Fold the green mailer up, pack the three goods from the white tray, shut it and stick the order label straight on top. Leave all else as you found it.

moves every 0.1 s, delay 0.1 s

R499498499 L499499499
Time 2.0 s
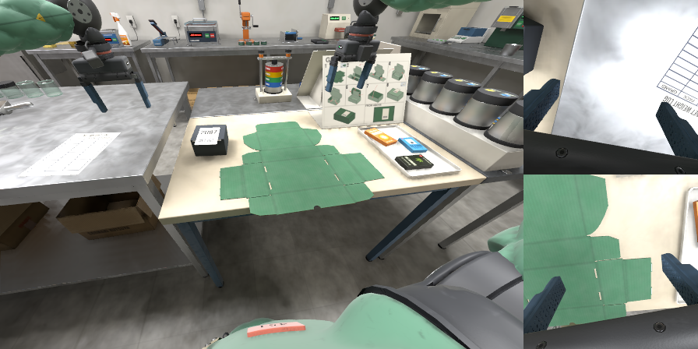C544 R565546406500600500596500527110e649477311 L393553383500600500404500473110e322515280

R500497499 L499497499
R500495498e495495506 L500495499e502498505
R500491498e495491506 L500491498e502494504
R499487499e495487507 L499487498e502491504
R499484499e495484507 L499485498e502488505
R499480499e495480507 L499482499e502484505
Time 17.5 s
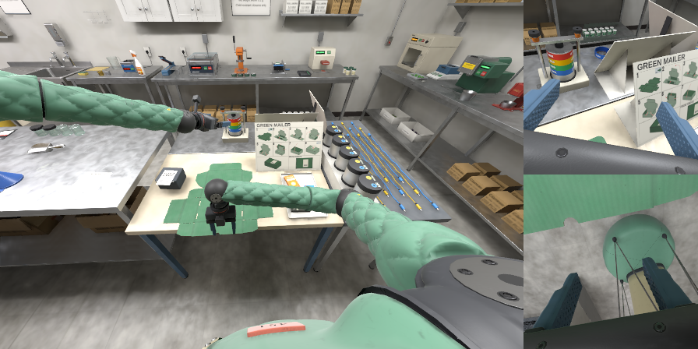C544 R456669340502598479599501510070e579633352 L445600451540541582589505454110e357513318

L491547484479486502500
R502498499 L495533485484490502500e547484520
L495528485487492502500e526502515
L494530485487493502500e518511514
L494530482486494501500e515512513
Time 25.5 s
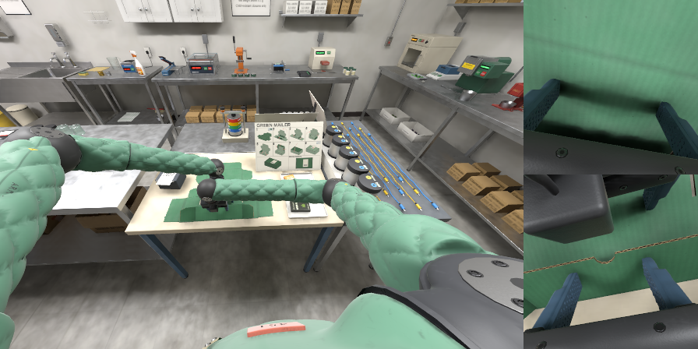C544 R443679377499597524600500507070e570626359 L442687395501599483600500507110e369558332

R502492472493500499500
R502496474493498499489
R506494479493485498500
R511488484493472498480 L501505496
R513486488493466498500 L501491496e502498501
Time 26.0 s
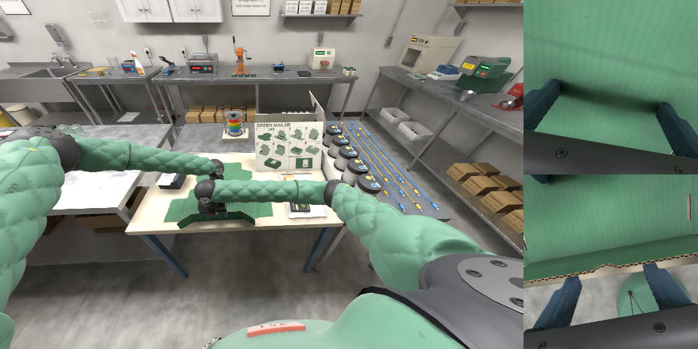C544 R445674364499599511599499516064e571626359 L442687395501599483600500507110e369558332

R514487491494464497494 L500475495e497489499
R512487496496464498500e508475514 L498462497500499500500e494481497
R512488500497463498500 L496458495500497500492e491480495
R510489505498464499500 L492461494501495501500e489482493
R510493508498464499495 L487467492501492501480e486484490
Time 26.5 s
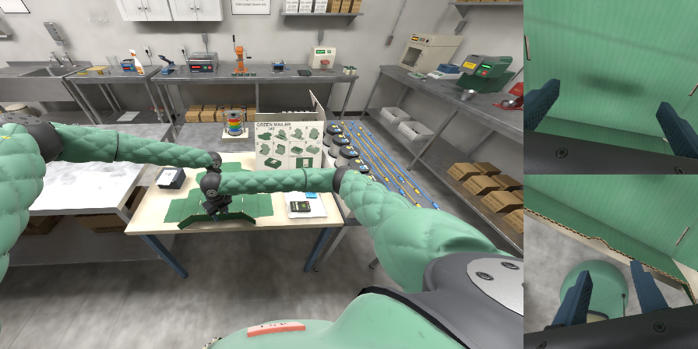C544 R452668360499600502568499574044e578614364 L441674393502599483600500509110e365547329

R509494512499464499500 L481473490502488501500e483484487
R509496513500465499500 L475477487503484502485e475492481
R508506512500468500500 L470484484503481502500
R506518510500473500495 L467492482503480502485e469506475
R504531505500485500500 L466494482503479502500e471506475
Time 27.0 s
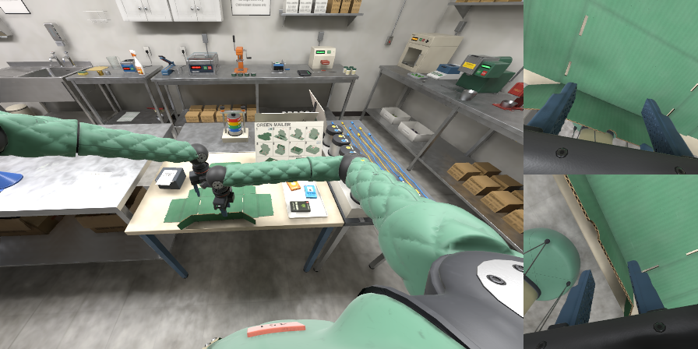C544 R457667367500600500507500600039e582603369 L430660387502599488594502534075e351537319

R501536501500495500488 L466495481504479502485e471507473
R501527499 L466495482504479502500
R500509499501500500478 L466495482504479502485e474510472
L466495482504479503500
L468495482503480502500
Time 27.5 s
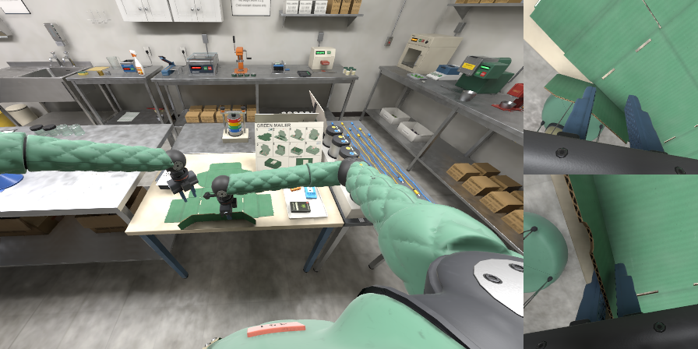C544 R458681368500600500493500600003e583607367 L411659378502600497574501568030e334538302

L481496489502488501500
L495498497501496501500
L502499500
hold
hold
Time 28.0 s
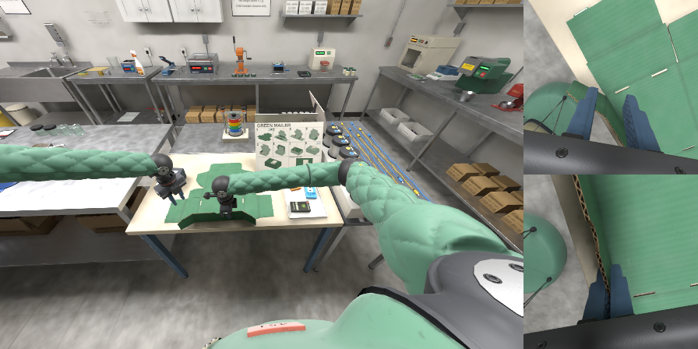C544 R458681369500600500493500600003e583607368 L402657374500600500559500581030e328538294

hold
L502498498
hold
hold
hold
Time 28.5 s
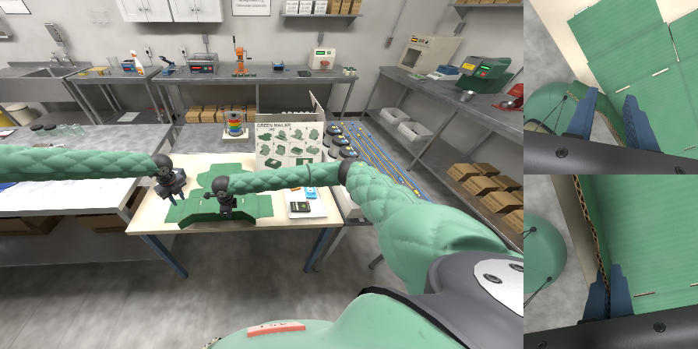C544 R458681369500600500493500600003e583607368 L403657374500600500559500581030e327538293

R509500497 L512503485500487500490
R517500494 L522507470500474500480e502506504
R521500493 L526508464500469500500e502507504
R520500493 L526508465500469500483
R513502496 L524513466499470500500
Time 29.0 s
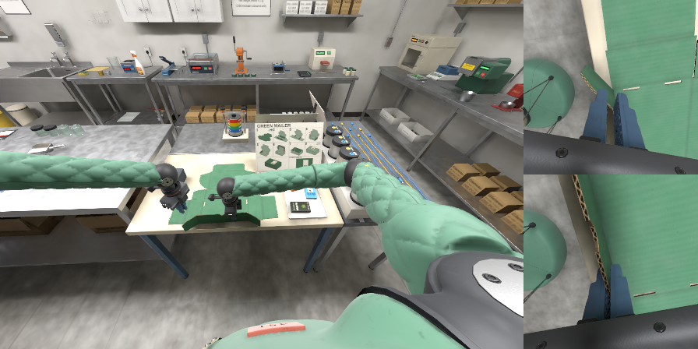C544 R464681367500600501493499600003e588607366 L411661362500600501526499596000e327540293

R505504498 L522519469499472500500
L514531481500482500500e507524511
R501505500e498505500 L506538491500492500500e509525513
L502526497
hold
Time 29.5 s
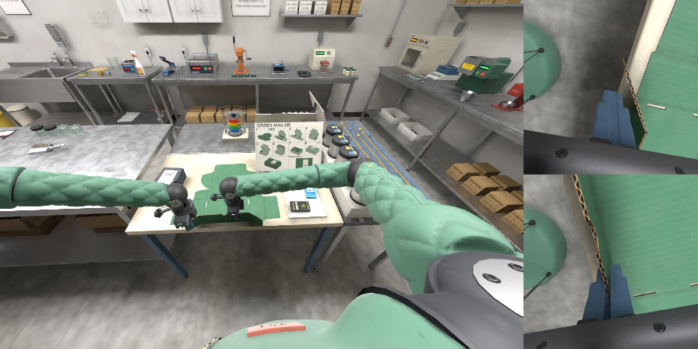C544 R466680367501600500493500600003e590606366 L418675351500600500492500600000e328549297

hold
L501498499
L500500500
L495507505e499516498
L490514511e497525495
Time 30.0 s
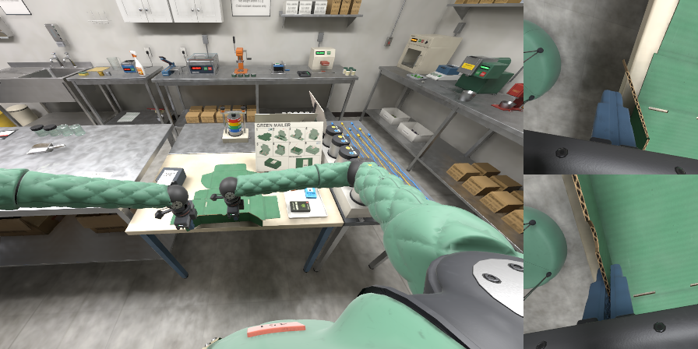C544 R466680367501600500493500600003e590606366 L418676352500600500492500600000e329551297

L486512516e500520498
L487507519
L490508523
L494508525
L504500528
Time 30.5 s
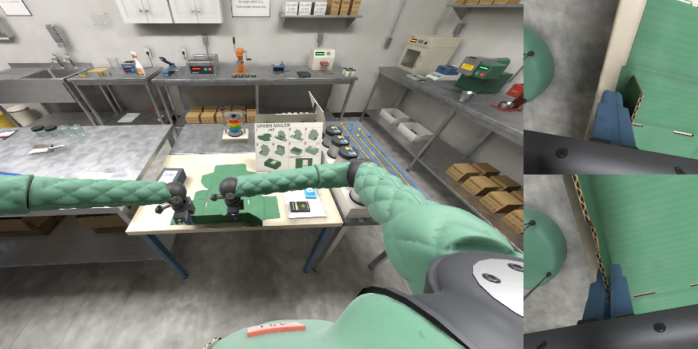C544 R466681367500600500493500600003e590607367 L412682363500600500492500600000e328558296

L510497526
L517497522e519503523
L522497517e520501524
L526497511
L529498505
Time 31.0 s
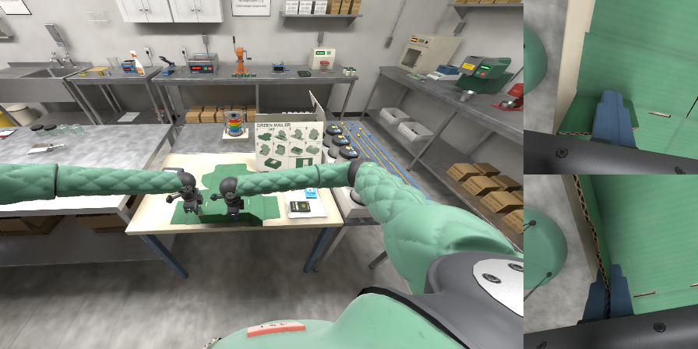C544 R466680367500600500493500600003e590606366 L419681374500600500492500600000e336558305

L529498498
L527499492
L521499487
L517499484
L511499486
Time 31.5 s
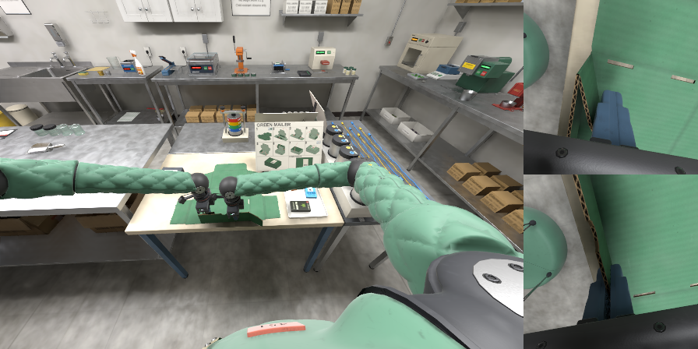C544 R466680366500600500493500600003e590606366 L433680371500600500492500600000e342560312

L507499490e503501503
R501505500500500500500 L504499493
L502499497
L496499506
L489499514
